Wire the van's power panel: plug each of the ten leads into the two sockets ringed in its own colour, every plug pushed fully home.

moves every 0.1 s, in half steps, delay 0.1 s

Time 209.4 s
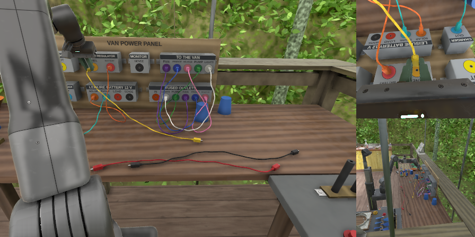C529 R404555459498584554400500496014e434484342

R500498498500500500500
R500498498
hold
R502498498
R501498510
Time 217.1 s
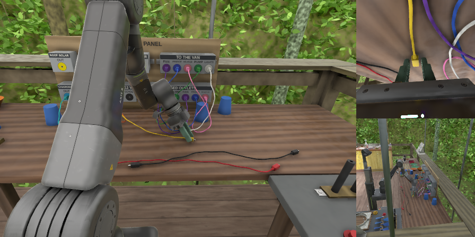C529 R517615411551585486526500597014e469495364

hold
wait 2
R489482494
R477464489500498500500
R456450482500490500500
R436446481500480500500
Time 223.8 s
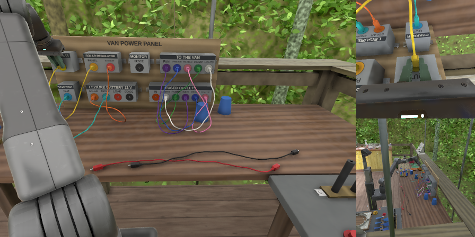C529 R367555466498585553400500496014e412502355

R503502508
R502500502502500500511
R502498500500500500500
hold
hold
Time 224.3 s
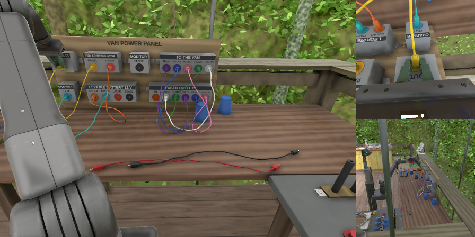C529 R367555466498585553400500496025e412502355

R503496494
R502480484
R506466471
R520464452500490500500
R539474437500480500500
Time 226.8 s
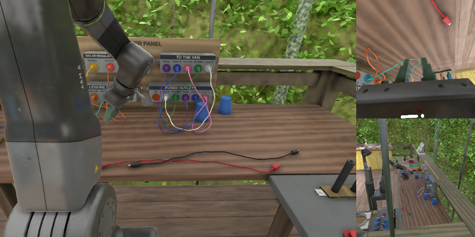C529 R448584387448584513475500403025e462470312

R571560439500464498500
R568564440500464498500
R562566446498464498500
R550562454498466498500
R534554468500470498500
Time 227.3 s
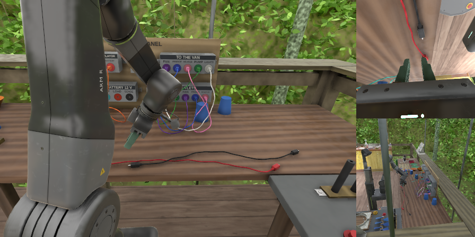C529 R466602371447584495509500400025e470474327

R521542481500474498500
R510522489500484498500
R501508496
R498500498
hold
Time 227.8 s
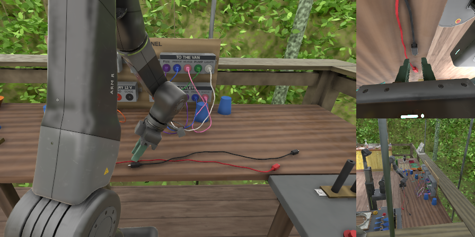C529 R467606370448585490519500402025e472477333

hold
hold
R498500500
R496500501
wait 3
R500508498500502500495
R498518498500504500500
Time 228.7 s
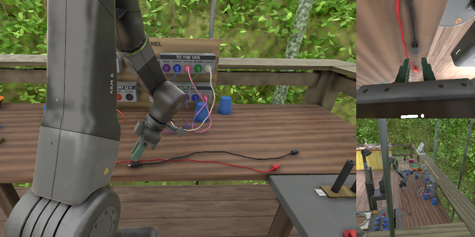C529 R467607370448585491518500402025e472477334

R498526498500504500500
R500530498500504500500
R500524498
R500514500
R498508500
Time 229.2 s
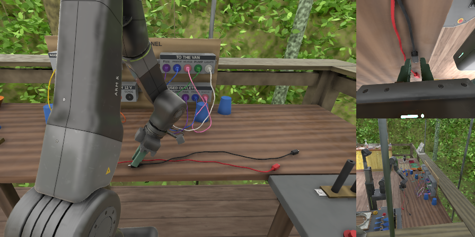C529 R467613370448585492515500401020e474479339

R498508498
hold
hold
R500498500500500500481
hold
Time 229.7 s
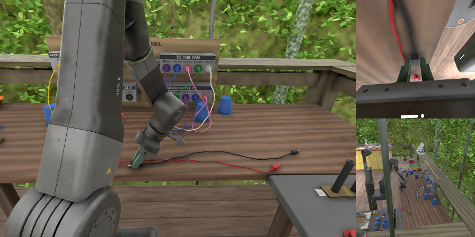C529 R467614370448585492515500401020e474480340

R500500498
hold
hold
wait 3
R498480498
R498458498500502500500
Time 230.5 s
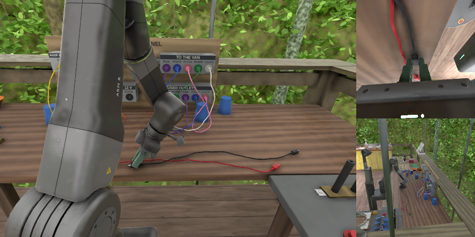C529 R467611370448585492515500401013e474479339

R495436495500510500500
R495420495500520500500
R493406493500530500500
R491400491500534502500
R489398489500536502500
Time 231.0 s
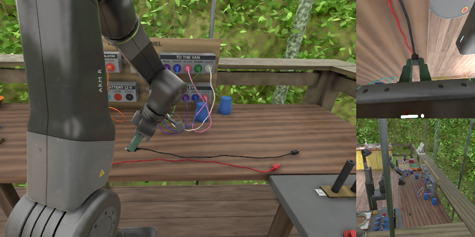C529 R466591368447585503495500400013e467470313

R489400489500536500500
R487400490500536500500
R485400492500536502500
R481402504500536502500
R477412521500536502500
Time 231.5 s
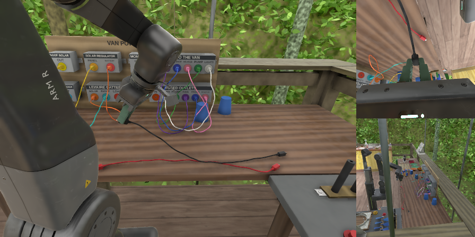C529 R462564367451585520462500407013e458469280

R475450555500536500500
R475492585500536500500
R479524600500538502500
R485538599502538502500
R489544595502538500500
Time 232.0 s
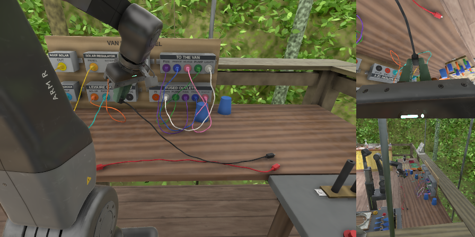C529 R456563390461584537431499428013e461468286

R491546596502538500500
R491548596502538500500
R494550594502538498500
R496550592500536498500
R496548592500536500500
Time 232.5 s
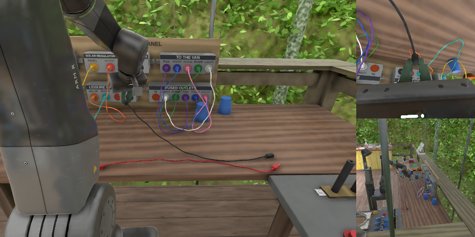C529 R454574412474584547412500452013e460470310

R498546594502538500500
R499542597502538500500
R499534597502538500500
R497528598502536498500
R489526597502532498500
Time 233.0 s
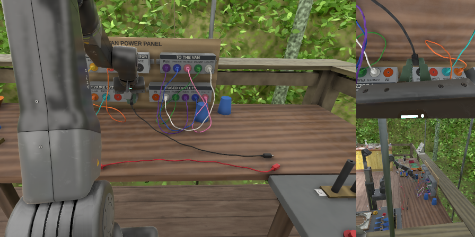C529 R453584438491584553401500484013e454477334

R476526592500526500500
R463526578500516500500
R456524561
R460520543
R470514530
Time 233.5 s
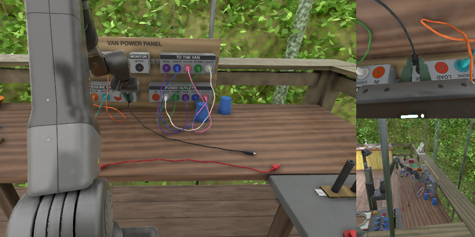C529 R443591458498584554400500496013e447486351

R486506514
R496500503
hold
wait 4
R503498496
hold
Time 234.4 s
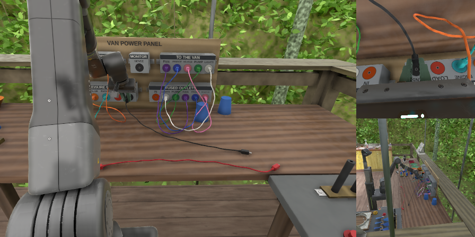C529 R441591459498584554400500496013e446488353

hold
hold
R500498514502500500500
R501498526
R500500530
R501500524
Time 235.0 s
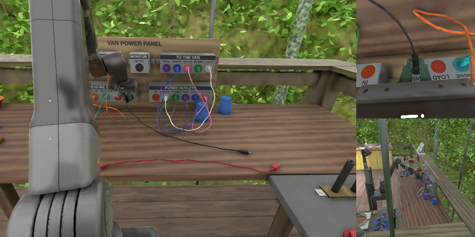C529 R442591463498584555400500496013e445490356

R500498518
R500498514
R500498514502500500500
R500498518
R499500520504500501500
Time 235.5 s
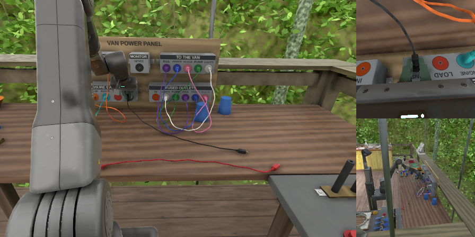C529 R441592467498584554400500496013e445492359

R499502522506500499500
R499502520
R500502516
hold
R500502516506500501500
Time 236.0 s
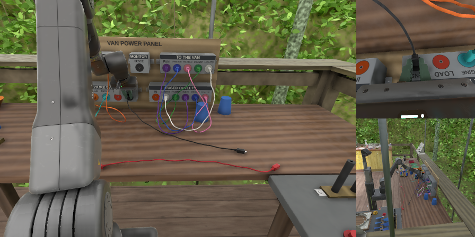C529 R441592468498584555400500497013e445493359

hold
hold
R501500508504500501500
R500498502502500500511
R500498500
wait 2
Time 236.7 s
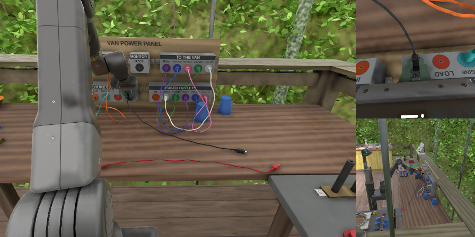C529 R441591468498584555400500497017e445492359

hold
hold
R501496494
R502484486
R502470472
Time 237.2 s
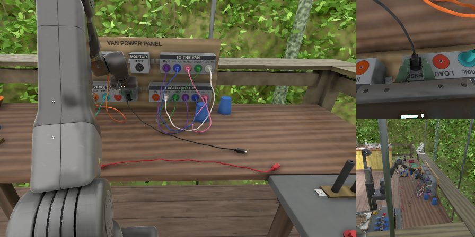C529 R441591468498583555400500497024e445491358

R503462448
R504466426
R504470410
R503474402
R503476398
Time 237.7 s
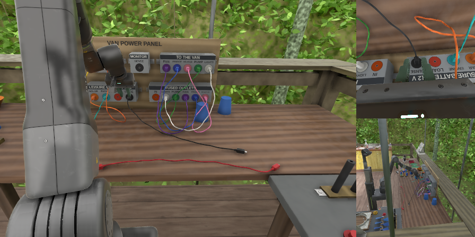C529 R442582448498583556400500497024e448480341

R503476398498498500500
R501472399498488500500
R499464403500476500500
R499460403500468502500
R499458403498464500500
